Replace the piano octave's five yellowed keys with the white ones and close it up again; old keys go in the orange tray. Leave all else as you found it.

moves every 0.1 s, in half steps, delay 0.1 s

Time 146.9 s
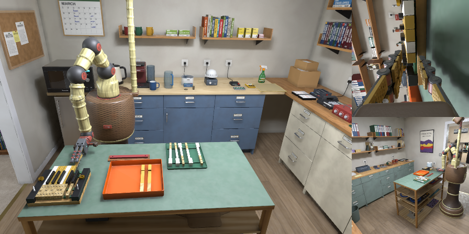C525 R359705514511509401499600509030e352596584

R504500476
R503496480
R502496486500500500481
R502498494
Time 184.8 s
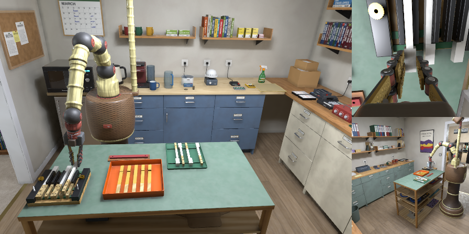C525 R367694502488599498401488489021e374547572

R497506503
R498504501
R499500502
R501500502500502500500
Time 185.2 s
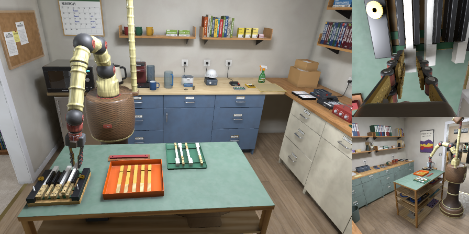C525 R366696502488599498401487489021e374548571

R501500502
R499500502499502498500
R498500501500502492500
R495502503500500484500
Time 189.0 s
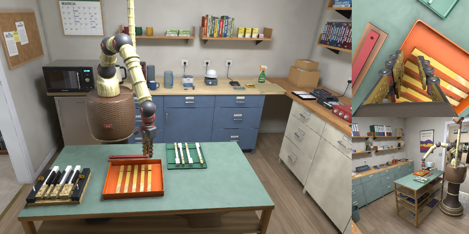C525 R471690524499600500578501437026e428550586

R639498531501410496500
R623504529501420496500
R600512522501432498500
R564518515501454498500
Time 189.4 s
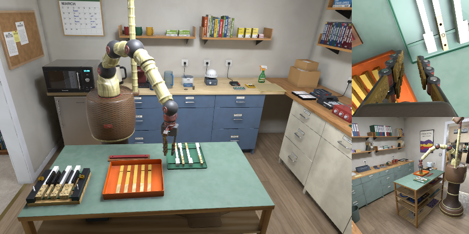C525 R498692530499600500600501493026e441559590

R533520509501474498500
R512512503
hold
hold
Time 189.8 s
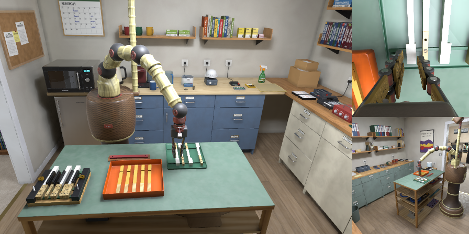C525 R506695531499600500600501510026e445563590

hold
hold
hold
R498510501501500498500
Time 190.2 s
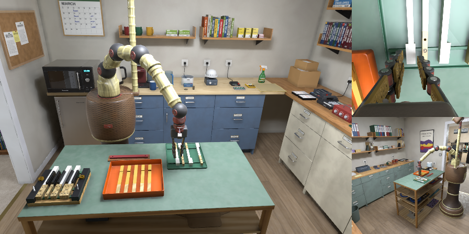C525 R506695531499600500600501509026e444563590

R495522503
R495536503
R498536501
R498530501
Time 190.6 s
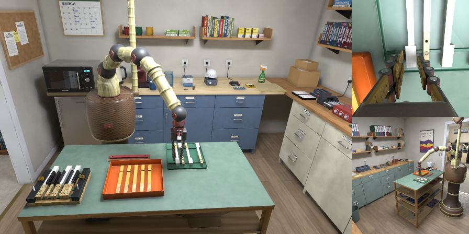C525 R506702531500600501600500510026e445568588

R498518501499502498489
R497506503499500498500
R497500503
hold
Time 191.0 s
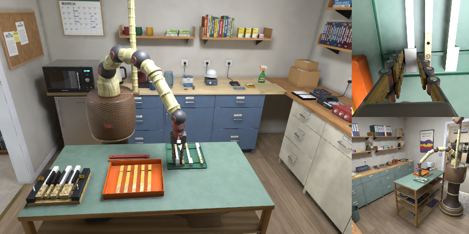C525 R506705531501600500600499510026e446569588

hold
R498496501
hold
hold
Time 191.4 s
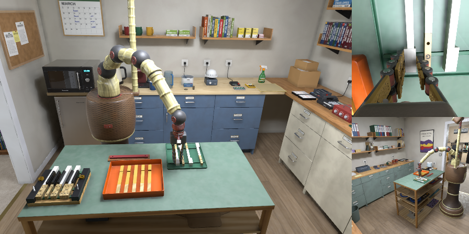C525 R506706531501600500600499510021e446569588

R498496501500500500490
hold
hold
R495478503
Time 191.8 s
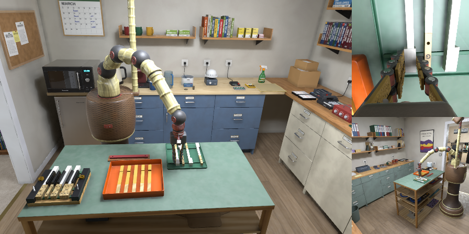C525 R506706531501600500600499510021e446570588

R489462501499504502500
R470448496499516502500
R442450491500530500500
R409458484500548500500
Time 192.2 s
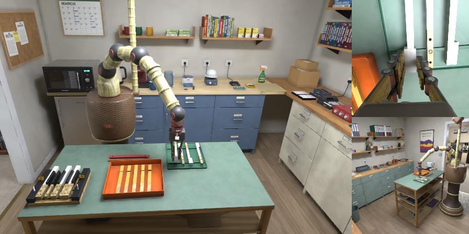C525 R500698530500600499600500499021e442562588

R383468479502562501500
R367478477502572501500
R362482475499576502500
R359484477501576502500
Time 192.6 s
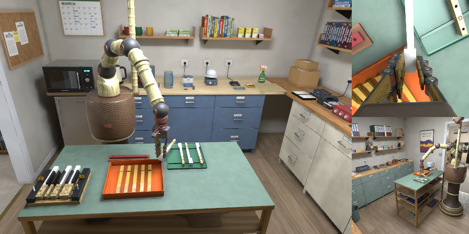C525 R475693525501600500588499453021e428551586

R361484477501576502500
R360484475499576502500
R360484475499576502500
R360484475499576502500
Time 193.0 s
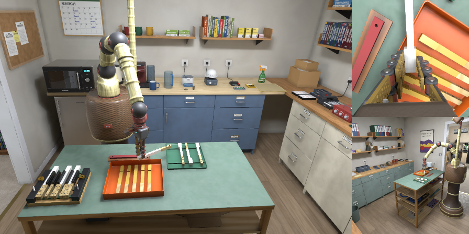C525 R446691520501600500551499414021e412544583

R360484475501576502500
R360484473501576502500
R360484475501576502500
R360484475499576502500
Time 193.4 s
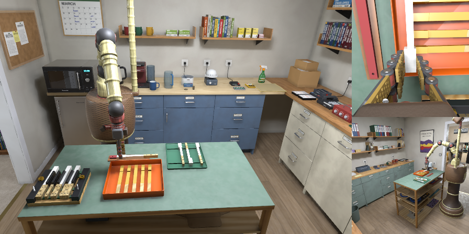C525 R418688514501600500499500400021e397540580

R360484475499576502500
R360486475499578502500
R360484473501578502500
R360486473501576502500
